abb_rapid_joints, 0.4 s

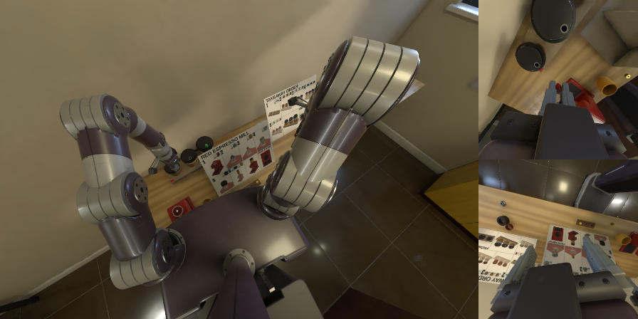R joints 50 -9 30 114 0 44 97, 242 -406 399, 0 0 -100, -53 85 0, 94. L joints -9 47 5 109 -4 20 -40, 430 136 209, -3 3 -100, -79 -61 1, 12. Torso joints 879. Base. Camera 0 -26 934, 42 -18 -89, -40 -91 0
T_ROB_R: MoveAbsJ [50.2,-8.6,30.4,114.2,0.0,43.8,97.5], vmax, fine, tool0;
T_ROB_R: g_MoveTo 94.0;
T_ROB_L: MoveAbsJ [-8.9,47.2,5.3,109.4,-3.6,20.3,-40.0], vmax, fine, tool0;
T_ROB_L: g_MoveTo 12.5;
Set_torso [878.6];
Set_base [0.0,0.0,0.0];

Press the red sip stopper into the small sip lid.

T_ROB_R: MoveAbsJ [50.3,-8.7,30.4,114.3,0.0,43.7,97.4], vmax, fine, tool0;
T_ROB_L: MoveAbsJ [-3.2,59.7,4.1,95.3,-0.4,20.9,-48.8], vmax, fine, tool0;
T_ROB_L: g_MoveTo 0.5;
Set_base [0.0,0.2,0.0];
